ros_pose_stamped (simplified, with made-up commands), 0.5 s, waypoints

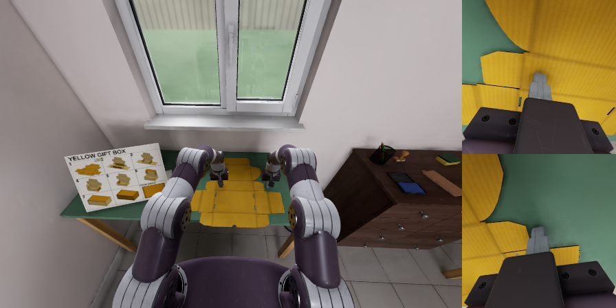R 558 -196 755, 0 0 -100, 1 -100 0, 0. L 553 77 758, 0 -6 -100, 2 -100 6, 0. Base. Camera 28 2 1515, 72 2 -69, 3 -100 0
right_pose: {position: {x: 0.5584, y: -0.1957, z: 0.7553}, orientation: {x: -1.000, y: -0.004, z: 0.001, w: 0.001}}
right_gripper: {position: 0.0000}
left_pose: {position: {x: 0.5534, y: 0.0765, z: 0.7582}, orientation: {x: 1.000, y: 0.008, z: -0.001, w: 0.029}}
left_gripper: {position: 0.0000}
base: {forward: 0.0000, left: 0.0000, turn_left: 0.000}

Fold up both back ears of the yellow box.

right_pose: {position: {x: 0.5574, y: -0.1958, z: 0.7491}, orientation: {x: -1.000, y: -0.004, z: -0.001, w: 0.001}}
left_pose: {position: {x: 0.5526, y: 0.0764, z: 0.7492}, orientation: {x: 1.000, y: 0.008, z: 0.000, w: 0.029}}
base: {forward: 0.0000, left: -0.0001, turn_left: 0.000}
